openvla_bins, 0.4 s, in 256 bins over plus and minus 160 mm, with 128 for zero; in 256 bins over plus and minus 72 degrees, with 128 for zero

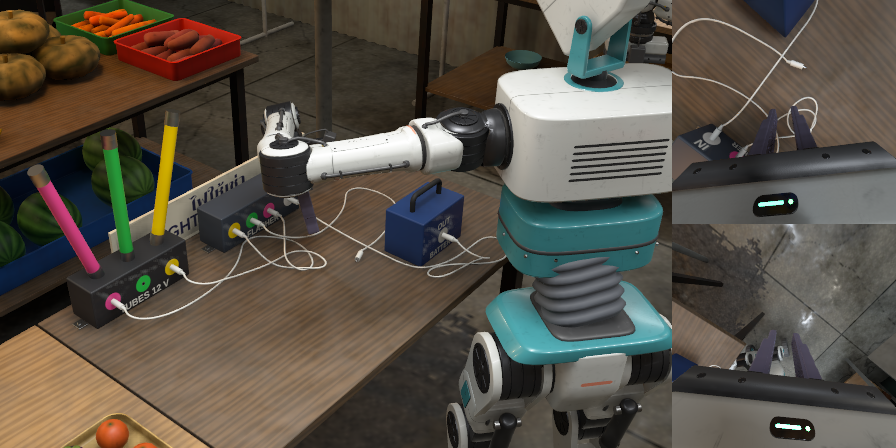R 668 -273 1984, 0 84 54, 98 11 -16, 30. L -53 -2 1851, 21 81 55, 15 53 -83, 26. Base. Camera 1068, 0 -84 -54

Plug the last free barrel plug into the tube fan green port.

128 128 128 128 128 128 59 147 134 124 128 179 161 59 128 128 128
